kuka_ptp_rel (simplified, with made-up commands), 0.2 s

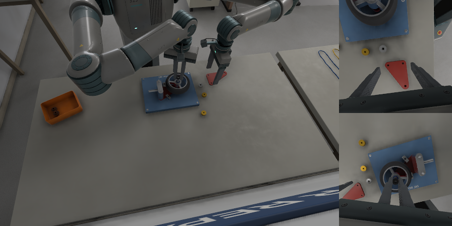R joints 94 12 -83 118 97 -96 -37, 432 36 884, 0 0 -100, -59 -81 0, 18. L joints 93 52 -92 134 92 -89 -18, 441 227 826, 0 0 -100, -98 19 0, 96. Torso joints 561. Base. Camera 896 -216 1508, -42 20 -88, 38 92 2

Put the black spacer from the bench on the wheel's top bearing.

R: PTP_REL {A1 -0.78, A2 -0.05, A3 -0.67, A4 0.15, A5 -1.05, A6 0.37, A7 0.07}
R: GRIP(0.0)
